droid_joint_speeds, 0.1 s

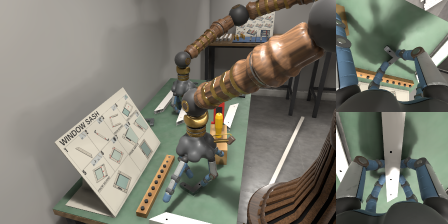R joints 7 74 -109 72 78 -68 -84, 680 84 17, 1 -2 -100, -90 44 -2, 51, tips 0 -36 177, 35 3 178, 3 35 177, -34 -2 177. L joints 97 91 -130 118 70 -55 13, 370 582 54, -1 0 -100, -97 23 1, 36, tips 0 28 179, 144 0 159, 0 -28 179, -146 0 157. Torso joints 468. Base. Camera 83 1179 653, 48 -75 -46, -85 -52 -6

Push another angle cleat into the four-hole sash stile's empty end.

[0.00, 0.00, 0.00, 0.00, 0.00, 0.00, 0.00, 0.82, 0.000, 0.000, 0.000, 0.000, 0.000, 0.000, 0.000, 0.000, 0.000, 0.000, 0.000, 0.000, -0.04, -0.18, -0.10, -0.17, -0.14, 0.04, -0.01, 0.82, 0.000, 0.000, 0.000, 0.000, 0.000, 0.000, 0.000, 0.000, 0.000, 0.000, 0.000, 0.000, 0.001, 0.000, 0.000, 0.00]
